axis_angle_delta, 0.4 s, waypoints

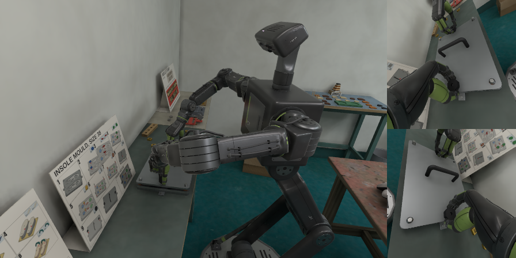R 378 -299 61, -1 0 -100, 73 69 -1, 27, tips 15 25 124, 24 66 125, 7 68 126, -10 42 56, -22 42 51. L 438 -29 60, 0 1 -100, -16 99 1, 27, tips 16 -24 124, 24 -66 125, 7 -67 125, -10 -43 56, -22 -42 51. Base. Camera 418 799 699, -10 -89 -44, -99 9 5

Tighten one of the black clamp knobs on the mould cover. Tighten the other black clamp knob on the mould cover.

right position: 0.0 -0.1 0.1; rotation: -0.03 -0.02 -1.00 19.1; gripper: 1.2; thumb: 0.0 1.0 -0.3; index: -0.1 -0.6 -0.1; middle: 0.0 -0.7 -0.2; ring: 0.1 -0.1 0.1; little: 0.1 -0.1 0.1
left position: 0.1 0.0 0.0; rotation: -0.02 0.00 -1.00 21.2; gripper: 1.3; thumb: 0.0 -1.2 -0.3; index: -0.1 0.5 -0.1; middle: 0.0 0.3 -0.1; ring: 0.0 0.0 0.0; little: 0.0 0.0 0.1
base: 0.0 -0.1 0.0
